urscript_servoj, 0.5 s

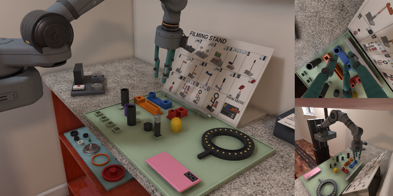R joints 38 -43 51 75 -5 64 65, 636 -3 999, -1 18 -98, 100 9 1, 38. Torso joints 867. Camera -2 -810 1386, 52 74 -43, 82 -57 -1
servoj([0.6607, -0.7489, 0.8923, 1.3033, -0.0787, 1.1116, 1.1358])
rq_move(180)
set_torso([0.867])

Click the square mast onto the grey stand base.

servoj([0.6293, -0.5186, 1.1051, 1.0661, -0.0764, 1.1838, 0.9950])
